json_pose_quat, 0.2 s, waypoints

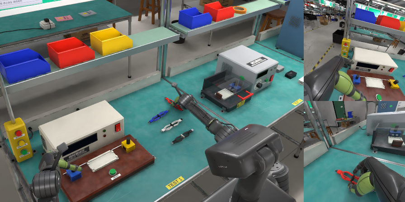R 759 -460 20, 64 10 -76, 16 -99 0, 19, tips 15 23 124, 15 71 125, 6 43 67, -9 40 60, -21 39 54. L 529 281 229, 23 -71 -67, -95 -32 1, 96, tips 15 12 123, 21 -106 124, 4 -106 125, -13 -107 122, -28 -104 102. Camera -169 512 1021, 61 -52 -60, -62 -78 5
{"right": {"position": [0.759, -0.460, 0.020], "rotation": [0.028, -0.936, -0.075, -0.343], "gripper": 0.019, "thumb": [0.015, 0.023, 0.124], "index": [0.015, 0.071, 0.125], "middle": [0.006, 0.043, 0.067], "ring": [-0.009, 0.040, 0.060], "little": [-0.021, 0.039, 0.054]}, "left": {"position": [0.529, 0.281, 0.229], "rotation": [0.242, 0.743, -0.530, 0.330], "gripper": 0.096, "thumb": [0.015, 0.012, 0.123], "index": [0.021, -0.106, 0.124], "middle": [0.004, -0.106, 0.125], "ring": [-0.013, -0.107, 0.122], "little": [-0.028, -0.104, 0.102]}}

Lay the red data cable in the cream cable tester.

{"right": {"position": [0.744, -0.433, 0.058], "rotation": [0.047, -0.930, -0.112, -0.346], "gripper": 0.004, "thumb": [0.018, 0.048, 0.117], "index": [0.018, 0.046, 0.118], "middle": [0.006, 0.043, 0.064], "ring": [-0.010, 0.040, 0.058], "little": [-0.021, 0.040, 0.052]}, "left": {"position": [0.529, 0.280, 0.229]}}
